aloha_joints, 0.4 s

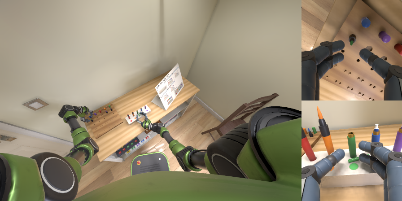R joints -18 -3 59 112 -55 -36, 515 35 68, 88 46 -10, 46 -89 0, 22, tips 0 -20 146, 12 19 147, -12 19 146. L joints 35 21 69 34 -78 108, 544 487 83, -7 3 -100, 83 -55 -8, 25, tips 0 22 146, 12 -20 146, -12 -20 147. Torso joints 747. Base. Camera 103 -8 939, 53 -8 -84, -15 -99 0
[0.616, 0.366, 1.197, 0.592, -1.354, 1.879, 0.20, 0.000, 0.022, 0.146, 0.012, -0.020, 0.146, -0.012, -0.020, 0.147, -0.320, -0.046, 1.025, 1.948, -0.952, -0.625, 0.18, 0.000, -0.020, 0.146, 0.012, 0.019, 0.147, -0.012, 0.019, 0.146, 0.747, 0.000, 0.000, 0.000]

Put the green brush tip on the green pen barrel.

[0.619, 0.371, 1.168, 0.595, -1.324, 1.864, 0.20, 0.000, 0.022, 0.146, 0.012, -0.020, 0.146, -0.012, -0.020, 0.147, -0.320, -0.046, 1.024, 1.948, -0.952, -0.626, 0.18, 0.000, -0.020, 0.145, 0.012, 0.019, 0.146, -0.012, 0.019, 0.147, 0.747, 0.000, 0.000, 0.000]
